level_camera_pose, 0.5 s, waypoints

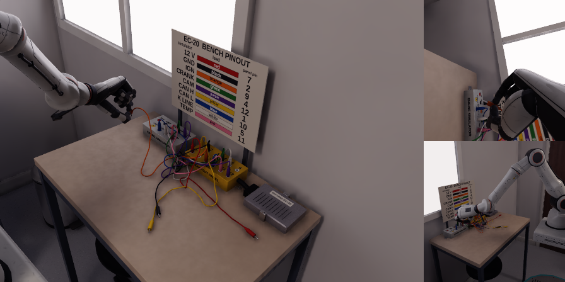R -237 633 1056, 65 73 20, -3 -24 97, 0, tips 25 55 154, 26 80 155, 9 64 89, -14 61 79, -31 59 71. Base. Camera 778, 4 57 82, 100 -6 0
R441658514565573520497476597000t500500500i500500500m500500500r500500500l500500500 B500500500

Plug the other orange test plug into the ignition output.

R465655523583544533468490594000t503523486i505479486l501500500
